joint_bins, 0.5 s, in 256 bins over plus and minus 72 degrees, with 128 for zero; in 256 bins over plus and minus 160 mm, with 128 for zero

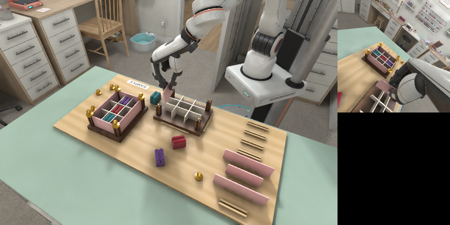R joints -24 13 95 -53 72 58, 635 155 163, -6 7 -100, 75 -65 -9, 0, tips 21 56 176, 34 76 178, 8 76 178, -15 61 79, -31 60 72. Torso joints 393. Camera 853 740 632, -25 -67 -70, -94 35 1

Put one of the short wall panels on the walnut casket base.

133 130 131 127 127 136 0 128 128 128 128 128 128 128 128 128 128 128 128 128 128 128 128
